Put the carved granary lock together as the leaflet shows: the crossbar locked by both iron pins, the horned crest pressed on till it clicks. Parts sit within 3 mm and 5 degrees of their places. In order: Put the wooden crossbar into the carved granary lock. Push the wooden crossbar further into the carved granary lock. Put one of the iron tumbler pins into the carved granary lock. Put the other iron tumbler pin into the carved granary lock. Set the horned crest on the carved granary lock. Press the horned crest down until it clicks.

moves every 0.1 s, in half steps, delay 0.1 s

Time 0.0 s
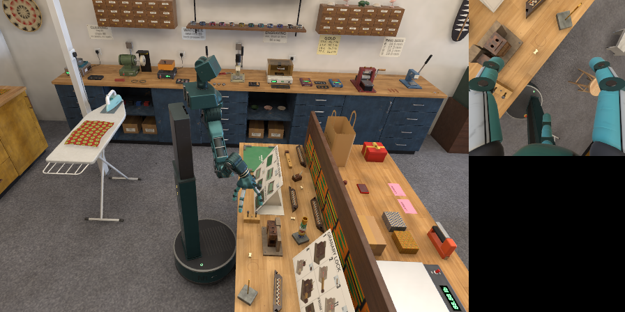C536 R517769520498592462402490482148t500416653i573542653m427542653e487763581

hold
B502500504
B506500516
B513500532
R507500503 B519501548
B524501560
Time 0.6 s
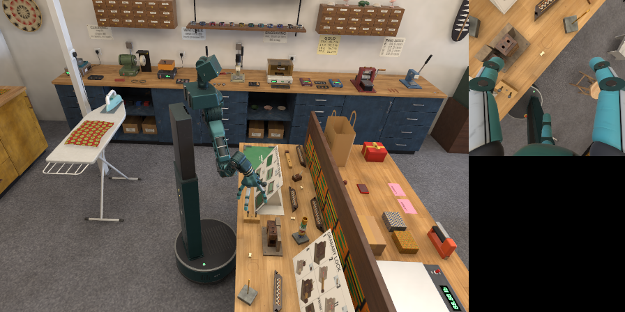C536 R527769525501592462403491476148t500416653i573542653m427542653e492763584

R509500507 B527502568
B528502572
B528502572
B527502567
B525502561
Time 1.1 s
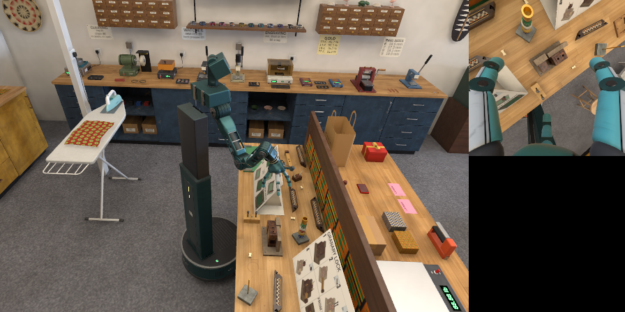C536 R565769556510592463412490453148t500416653i573542653m427542653e515763602

B521501550
B515501536
B508500520
R494500492 B505500504
B513500486
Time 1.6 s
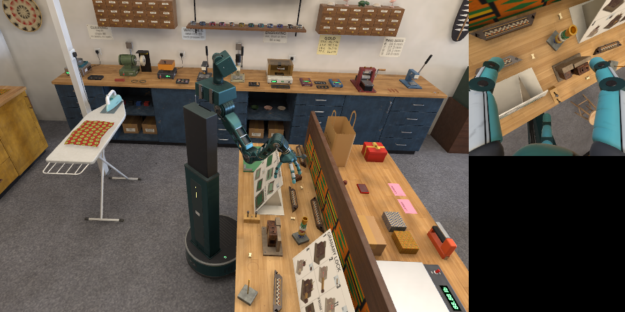C536 R583769577515592464420490441148t500416653i573542653m427542653e528763618

B527500469
R505500503 B541498452
B551497440
R509500508 B559497434
B561497434
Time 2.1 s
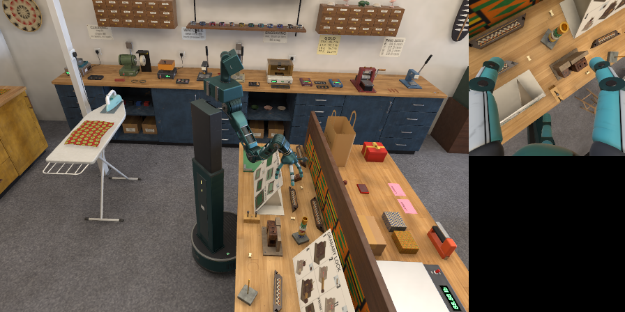C536 R584769573510592463412491453148t500416653i573542653m427542653e535763621

B557497435
B548497444
B537498457
R496500498 B523499475
R496500500 B510499491
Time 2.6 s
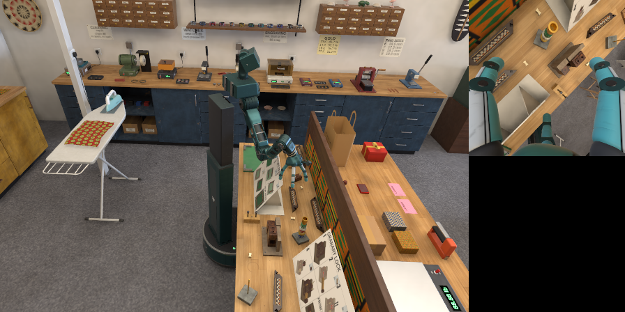C536 R587769568502592462405490472148t500416653i573542653m427542653e549763625

R496500500
hold
hold
hold
hold
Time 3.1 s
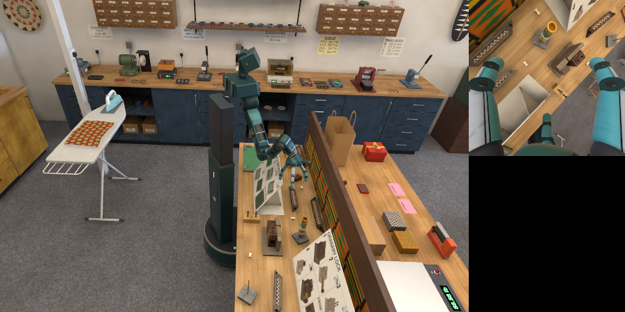C536 R586769568502592462404491473148t500416653i573542653m427542653e551763626

R517504507492490503500t500504500i497498500m503498500 B500500500
R527506510484478503500t500509500i492495500m508495500
R540508517474466504500t500512500i490494500m510494500
R550510522466458507500t500510500i491495500m509495500
R559514533461448509500t500507500i491495500m509495500
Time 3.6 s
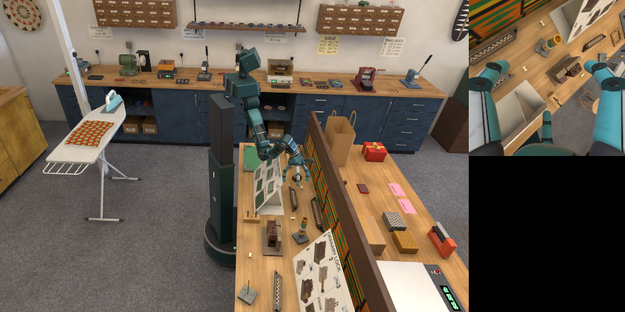C536 R593770570507586450411483457131t500426653i564537653m436537653e552765629

R560514541457444510500t500505500i491495500m509495500
R556514547455442508500t500505500i491495500m509495500
R553516552455442510500t500506500i491495500m509495500
R547516560457442512500t500507500i491495500m509495500
R544516567457440512500t500508500i490494500m510494500
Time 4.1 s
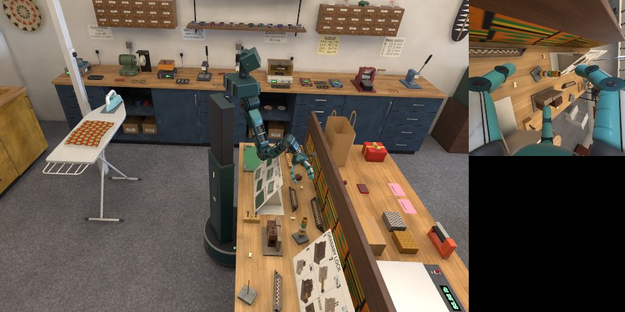C536 R609774581532563430444453432105t500436653i551530653m449530653e553776644

R542518573455440514500t500508500i490494500m510494500
R539520579455442516500t500508500i490494500m510494500
R533520585457442518500t500508500i490494500m510494500
R530520590457442518500t500508500i489494500m511494500
R526522592458442520500t500510500i490494500m510494500
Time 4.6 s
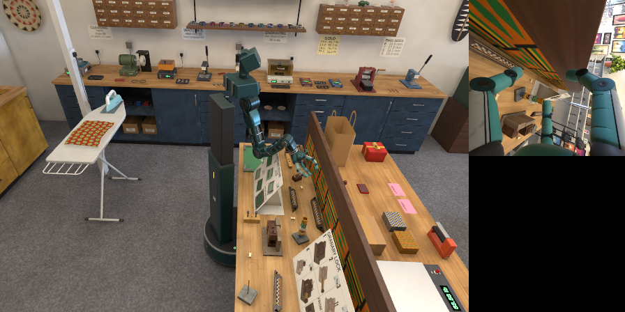C536 R620778602563542435489421439075t500448653i537521653m463521653e547784661

R520522595458442520500t500512500i495497500m505497500
R516524595458442522500t500512500i496498500m504498500
R512524595460442523500t500509500
R508524596460442523500t500508498i487493496m513493496
R504524594460442523500t500503500i499500500m501500500
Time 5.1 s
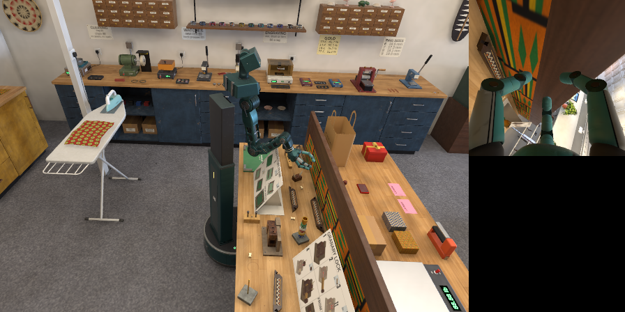C536 R625784628584536460529407478052t500463653i529517653m471517653e539788673

R500526592460442523500t500503500
R498526591460442525500
R495526587460442525500
R493526583462442525500
R489528581462442527500
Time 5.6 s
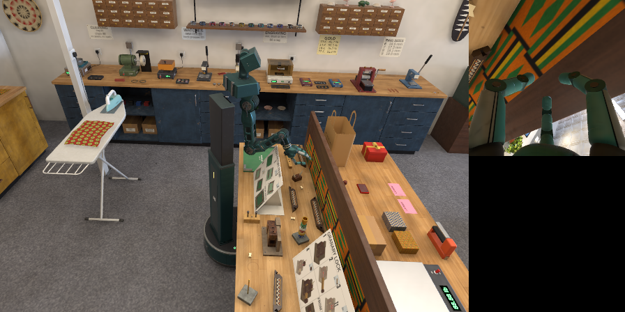C536 R625791652588546491547418533048t500467653i528516653m472516653e533790680

R489528579462442527500
R490526575462442527500
R490528573462440527500
R490526571464440527500
R492526569464442527500
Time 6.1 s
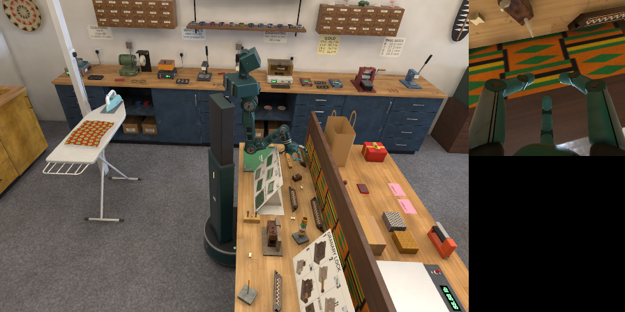C536 R621799673572568515532449579048t500467653i528516653m472516653e532790682

R494528567464442527500
R494528567466440527500
R496526567466440529500
R495526565464442529500
R497526564464442529500
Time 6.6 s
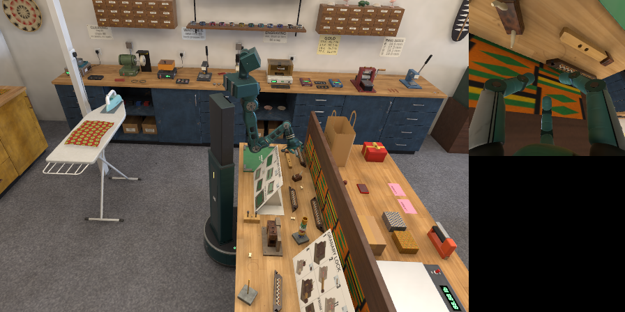C536 R619807691541589520492482598049t500467653i528516653m472516653e539789685

R497524564466440529500
R497522562466440527500
R495522563464442527500
R495522561464442527500
R495522559464442527500
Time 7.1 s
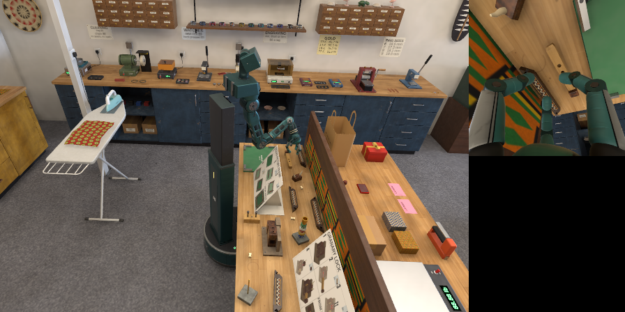C536 R617813707509600501443504582049t500467653i528516653m472516653e548786694

R493522557462444527500
R493520555462444527500
R492520553462444527500
R492520551462442525500
R490520549460444525500
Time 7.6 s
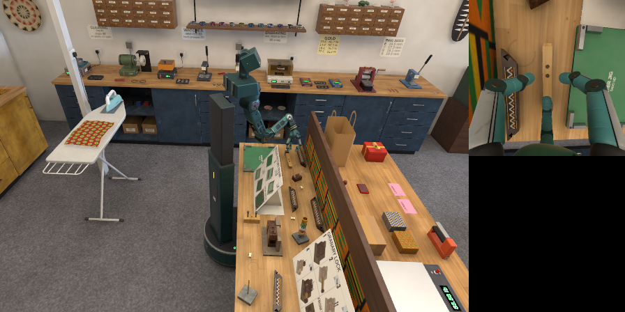C536 R614819721492594466408507540049t500467653i528516653m472516653e553782706

R488520547460444525500
R488522543460444523500
R487524539462446523500
R487526533466452521500
R490524525471460516500
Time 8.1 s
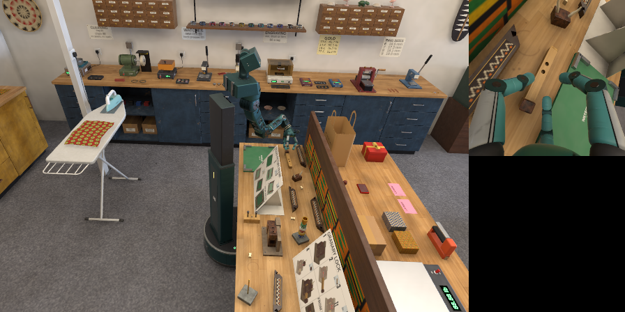C536 R611824731499572431401490490049t500467653i528516653m472516653e553778717

R493526511481474512500
R496524500491486507500
R498516496496494502500
hold
hold
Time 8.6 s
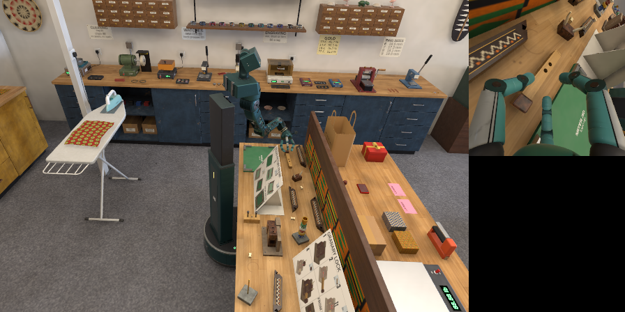C536 R610829733507562422405480475049t500467653i528516653m472516653e552777721

R500500500
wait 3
R501510494
R501522486
R502534478
R504540472
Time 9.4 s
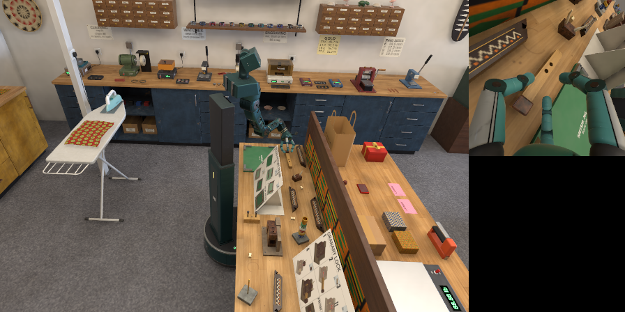C536 R610831732507563422405480475049t500467653i528516653m472516653e552777720

R503542468
R501538468
R502528474
R502518482
R501510490
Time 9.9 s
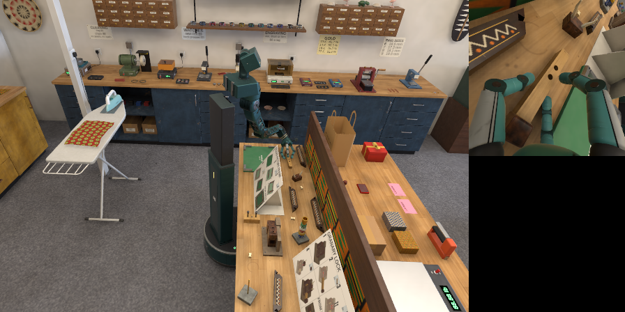C536 R611841724507563422405480475049t500467653i528516653m472516653e551779716

hold
hold
hold
Rt500513500m507496500
Rm510494501
hold
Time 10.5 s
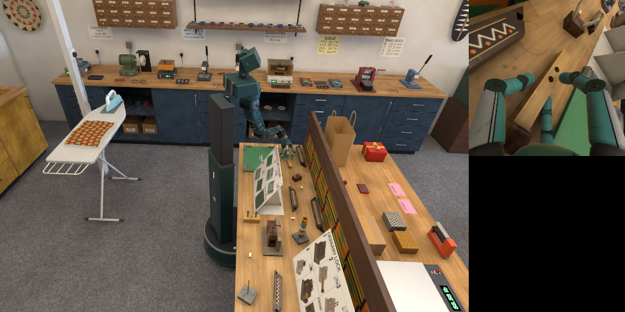C536 R611842723507563423405480475046t500469653i528516653m474515652e551780715

Rt500505500
Rt500506499m506497500
Rt500509497m505497499
Rt500511496
Rt500511494
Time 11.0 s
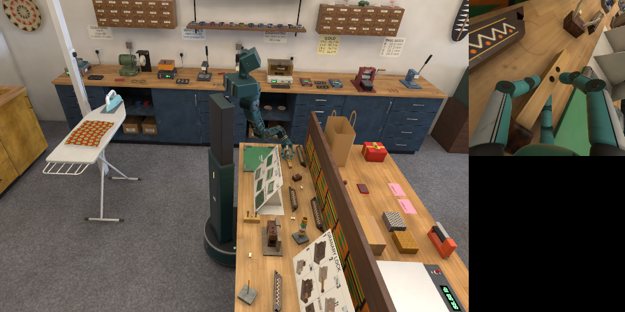C536 R611842723507563423405480475036t500479654i528516653m479512655e551780715

Rt500511494
Rt500510494
hold
hold
R500486500
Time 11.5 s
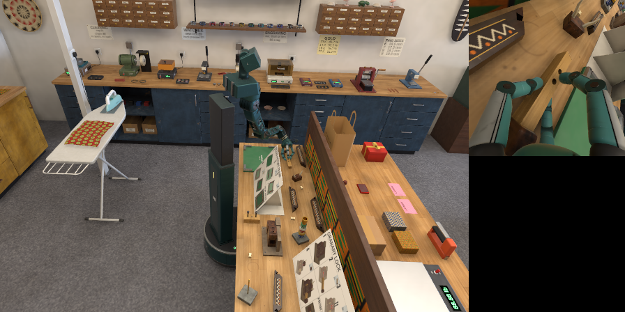C536 R611842723507563423405480475034t500484650i528516653m477513656e551779715

R500468502
R500454504502502500500
R499450510504508502500
R496456524510520505500
R495464541519532506500
